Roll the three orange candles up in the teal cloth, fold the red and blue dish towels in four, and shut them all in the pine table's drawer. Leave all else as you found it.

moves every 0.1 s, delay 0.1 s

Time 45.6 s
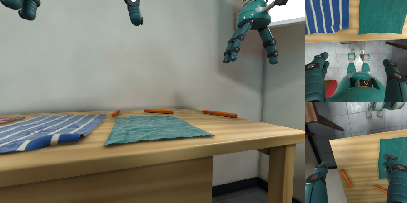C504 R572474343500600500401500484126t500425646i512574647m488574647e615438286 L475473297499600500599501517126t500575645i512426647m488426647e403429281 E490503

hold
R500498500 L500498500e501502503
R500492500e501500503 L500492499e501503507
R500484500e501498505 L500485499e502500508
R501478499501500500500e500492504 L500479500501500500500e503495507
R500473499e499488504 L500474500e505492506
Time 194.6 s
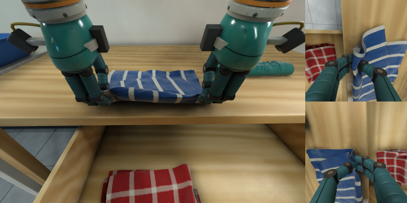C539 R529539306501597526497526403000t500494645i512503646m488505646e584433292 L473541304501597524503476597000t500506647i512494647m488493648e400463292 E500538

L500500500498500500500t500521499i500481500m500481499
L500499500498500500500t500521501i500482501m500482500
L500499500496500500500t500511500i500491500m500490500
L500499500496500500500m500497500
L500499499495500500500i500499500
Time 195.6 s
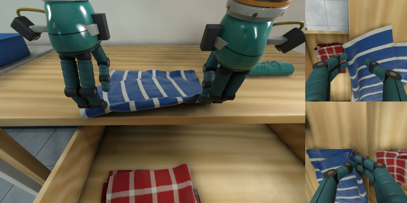C539 R529539306501597526497526403000t500494645i512503646m488505646e584433292 L473537302500600503503497600037t500528645i512474647m488474646e400462292 E500538

L495480511498500500500
L489485523
L483493534
L480500540e494497496
L480503540
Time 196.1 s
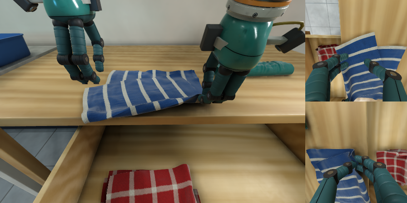C539 R529539306501597526497526403000t500494645i512503646m488505646e584433292 L467530314500600500503500600037t500528645i512474647m488474646e397457290 E500538

L484502531
L489502520
L495500510
L499500503
L500500500
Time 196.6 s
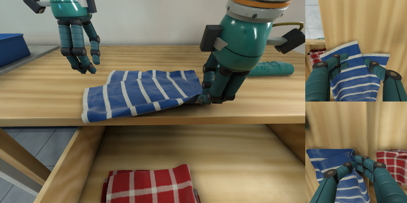C539 R529539306501597526497526403000t500494645i512503646m488505646e584433292 L461532326500600500503500600037t500528645i512474647m488474646e397458289 E500538

L500500500
Lt500497500i500504500m500503500
L499503499500497500500
L498506497500493500500t500500501i500501500m500501500
L497510496500488500500t500496499i500504499m500504499
L496513495500485500500t500498500i500501500m500501500
L495515494500484500500t500495499i500504499m500504499
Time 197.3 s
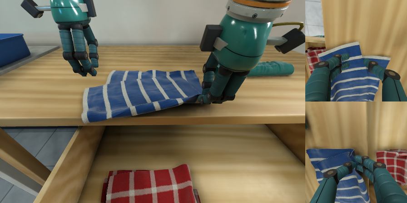C539 R529539306501597526497526403000t500494645i512503646m488505646e584433292 L460535325500600500489500599029t500524645i512478646m488478646e395460289 E500538

L495514495500484500500t500500501i500499501m500499501
L496515495500485500500
L497516496500488500500
L498517498500493500500
L500516499500497500500
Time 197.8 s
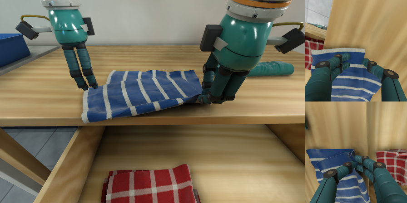C539 R529539306501597526497526403000t500494645i512503646m488505646e584433292 L458543322500600500464500593029t500524646i512478647m488477647e394464288 E500538

L500512500
L500507500
L500503500
hold
hold
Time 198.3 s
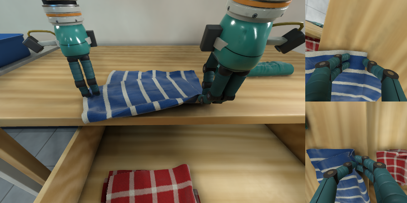C539 R529539306501597526497526403000t500494645i512503646m488505646e584433292 L458547322500600500463500593029t500524646i512478647m488478647e394466288 E500538

Lt500495500i500504500m500504500
Li500505500m500505500
Lt500495500i500505500m500505500
Lt500495500i500505500m500505500
Lt500495500i500504500m500505500
Lt500495500i500504500m500505500
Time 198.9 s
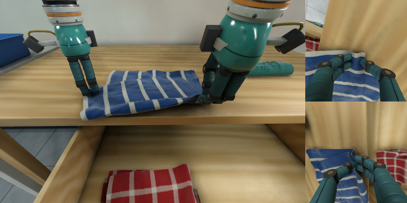C539 R529539306501597526497526403000t500494645i512503646m488505646e584433292 L458547322500600501463499593015t500516646i512484646m488484647e394466288 E500538

L499503500t500495500i500504500m500505500
Lt500495500i500504500m500505500
Lt500495500i500504500m500505500
Lt500495500i500504500m500505500
Lt500495500i500504500m500505500
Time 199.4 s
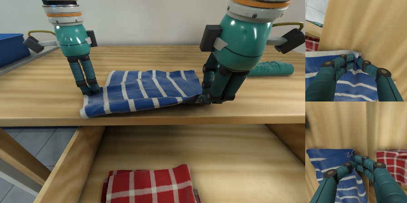C539 R529539306501597526497526403000t500494645i512503646m488505646e584433292 L458547322500600501463499593003t500509645i512490646m488490647e394466288 E500538

Lt500495500i500504500m500505500
Lt500500499i500505500m500506500
L499503499t500500499m500502499
Li500506499
Li500506499
Lt500497499i500502499m500503499
Lt500492497i500505498m500507498
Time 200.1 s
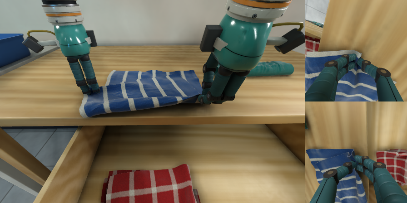C539 R529539306501597526497526403000t500494645i512503646m488505646e584433292 L458547322500600501463499593000t500510646i512493647m488492647e394466288 E500538

Lt500487494i500509496m500511496
Lt500486493i500510495m500511495
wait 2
L499498500t500485493i500511495m500512495
L499495501t500484492i500512494
L501491505500503500500m500513494
L504488509499506500500
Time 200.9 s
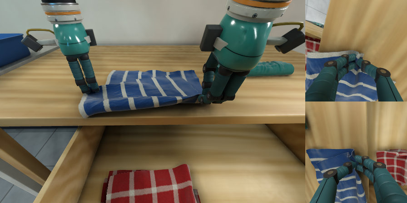C539 R529539306501597526497526403000t500494645i512503646m488505646e584433292 L458546322500600501463499593000t500509645i512493646m488493647e394465288 E500538

L507488515499510500500
L510491520500513500500
L511495522500513500500
L510498522500512500500
L509501522500511500500
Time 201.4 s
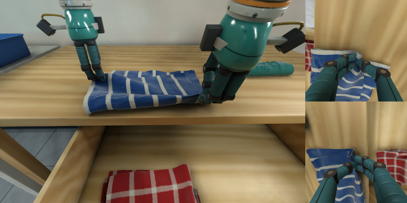C539 R529539306501597526497526403000t500494645i512503646m488505646e584433292 L462541331500600499483501598000t500509645i512493646m488493647e402464293 E500538

L509503519501510500500i500513495
L507503514501508500500
L504502509501505500500
L502501505
hold
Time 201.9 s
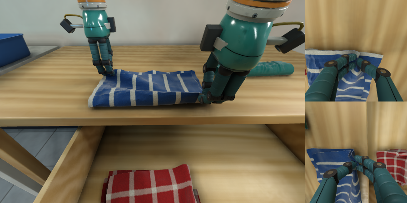C539 R529539306501597526497526403000t500494645i512503646m488505646e584433292 L466542339500600500497500600000t500509645i512493647m488493646e407466295 E500538

L500501500500500500500
hold
hold
R500500500499500500500t500506496i500497497m500496497 L501500500500501500500
R500499500497500501500t500489500i500514500m500512500 L501499501
R500499500497500501500t500477501i500524501m500519501 L501499502500501500500
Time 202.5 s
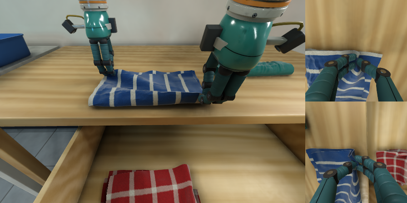C539 R529539306501597524497524403000t500494644i512505646m488506646e584433292 L466542340500600500498500600000t500509645i512493647m488493646e408466295 E500538

R500500500498500500500t500475501i500524500m500523501
R500500500497500500500t500485500i500515500 L500501502
R500499500496500500500t500494500m500508500 L500502504500501500500
R500499500496500500500 L500503507
R500500499495500500500 L500504508500501500500
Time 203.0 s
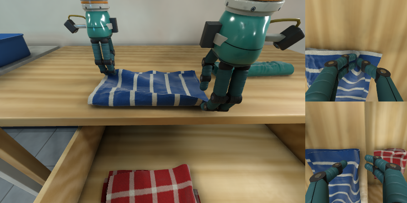C539 R529539306500598518497518402042t500470645i512529646m488529646e585433292 L466543341500600500500500600000t500509645i512493647m488493646e409466296 E500538

R500500497493500500500 L500504508500501500500
R500500495492500500500 L501504508500502500500
R500497495492500500500 L500504508
R500493496492500500500 L500504507
R500485500494500500500e504493496 L500504507500501500500
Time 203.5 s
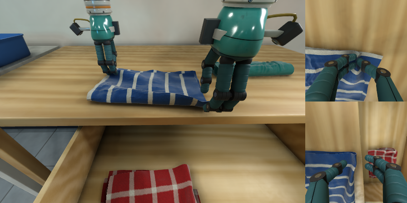C539 R529538304500600505497505400042t500469645i512529646m488529647e586433291 L466545346500600499502501600000t500509645i512493647m488493646e412468297 E500538

R500480504496500500500e505487493 L500504506
R500481505 L500503505
R501486504 L500502503
R500492503
R500498501
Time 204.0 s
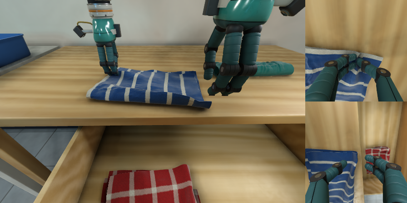C539 R529529305500600500497500400042t500469645i512529646m488529647e588429289 L466546348500600499502501600000t500509645i512493647m488493646e414470298 E500538

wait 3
R500499500 L500500501i500512494m500512494
R500498500 L500500503t500493495i500504496m500504497
L501500503t500509499i500489499m500489500
L501500503t500520500i500479500m500479500
L500500504t500521501i500478501m500478501
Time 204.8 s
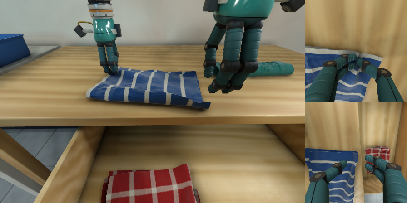C539 R529528305500600500497500400042t500469645i512529646m488529647e588428288 L466546349500600499502501600006t500513644i512489645m488489646e415470298 E500538

L500499505i500486501m500486501
R500499500 L500499505t500505500m500494500
R500498500500501500500 L500497505
R500497500500503500500 L501492506500501500500
R498497500500506500500 L502486506500502500500
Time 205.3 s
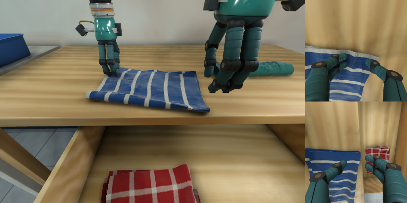C539 R529528305500600500496500400042t500469645i512529646m488529647e589428288 L466545352500600499503501600042t500530645i512471647m488471646e417469299 E500538

R494498499500512500500 L506481506500507500500
R489500499500518500500 L511478506501514499500
R482504498500523500500 L518479506501522500500
R478507497500527500500 L522482506501528500500
R476508498500529500500e472500509 L526485505501531500500
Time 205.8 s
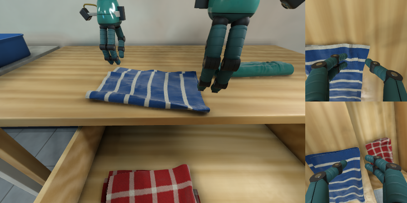C539 R524528305500600500470500404042t500469645i512529646m488529647e584427290 L471536355500600500523500597042t500530645i512471647m488471646e421465300 E500538

R475506501500530500500e472497507 L525488503501532500500
R475503503500530500500 L525492500500532500500
R475502505500531500500 L525497498500532500500
R476500508500531500500 L525498497501532500500
R478500509499531500500 L523500495501532500500
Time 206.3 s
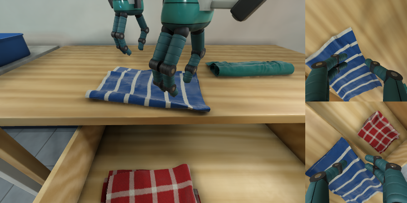C539 R509530306500600500420500439042t500469645i512529646m488529647e566427294 L486530356500600500577500563042t500530645i512471647m488471646e435464302 E500538

R480500512500530500500 L520501492501532500500
R482500514500530499500 L518500490501532500500
R484500514500529499500 L517500489500531500500
R486501514500527500500 L515500489500528500500
R490501511500521500500 L511500492500521500500
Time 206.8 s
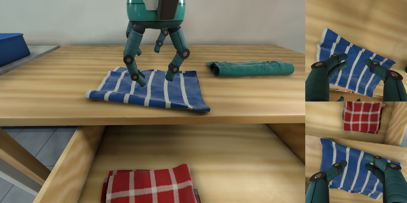C539 R500530312500600500401500486042t500469645i512529646m488529647e558428295 L496530352500600500599500515042t500530645i512471647m488471646e439464302 E500538

R494500507500513500500 L507500495500514500500
R497500503500506500500 L503500497500507500500
R499500501
hold
hold
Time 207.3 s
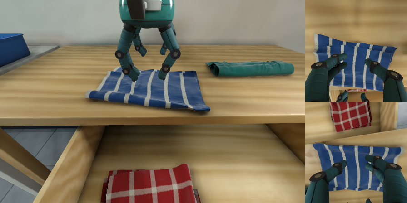C539 R497530315500600500400500508042t500469645i512529646m488529647e554429295 L499530349500600500600500491042t500530645i512471647m488471646e441464302 E500538

R500507499 L500509499
R499515498 L500518497
R498524497e488507502 L499528495
R498528497501500501500e482506501 L499533494500499500500e498514498
R499526498e483508501 L499531496
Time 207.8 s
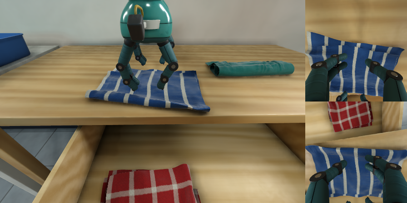C539 R496540314500600500400500508042t500469645i512529646m488529647e549432296 L499541347500600500600500492042t500530645i512471647m488471646e440469302 E500538

R500520499e488507501 L500522498
R501515499e492506501 L500516499
R500509500 L500509500
R500507500
Ri500501501
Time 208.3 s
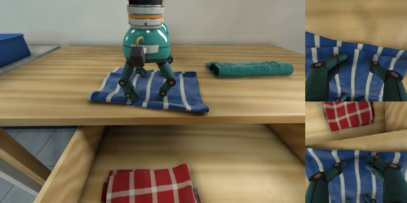C538 R496545315499600501400499508042t500469645i512528646m488528646e545434297 L499547347500600501600500493042t500530645i512471646m488471646e441472302 E500538

R501507500499500500500t500501501 Lm500500501
Ri500502501m500501501
Rt500502501
Rt500504501i500497501m500497501 Lt500497501i500503501m500503501
Rt500505500i500496500m500496500 L500507501t500496501i500504501m500504501
R501507500t500501500i500495500m500495500 Lt500495500
R501507500i500495500m500495500 L500508500t500494499i500505500m500505500
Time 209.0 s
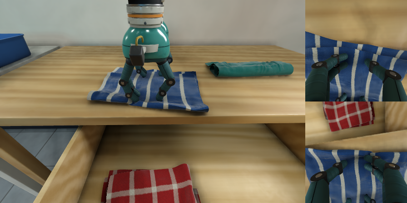C538 R496545315500600501400500508038t500470646i512525646m488526646e546434297 L499547347500600500600500493038t500528646i512473646m488473647e441472302 E500538

Ri500495500m500496500 Lt500494500i500505500m500505500
Ri500495500m500496500 Lt500495500
Ri500496500m500496500 Lt500495500i500504500m500504500
Ri500496500m500496500 Lt500495500i500504501m500504501
Ri500496500m500496500 Lt500495500
